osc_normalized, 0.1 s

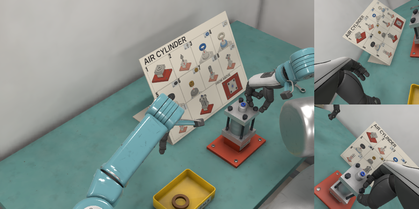R 493 -134 171, 0 -1 -100, 96 28 -1, 9, tips 15 30 124, 15 64 125, 7 44 70. L 525 189 172, 0 0 -100, -96 28 0, 57, tips 15 -10 124, 21 -83 126, 4 -83 125. Base. Camera -159 616 1005, 64 -40 -66, -52 -85 0

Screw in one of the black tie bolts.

[0.001, 0.003, 0.000, 0.004, -0.004, 0.300, 0.81, 0.000, 0.000, 0.000, 0.000, 0.000, 0.000, 0.000, 0.000, 0.000, 0.000, 0.000, 0.000, 0.000, 0.000, 0.000, -0.21, 0.000, 0.000, 0.000, 0.000, 0.000, 0.000, 0.000, 0.000, 0.000, 0.000, 0.000, 0.000]
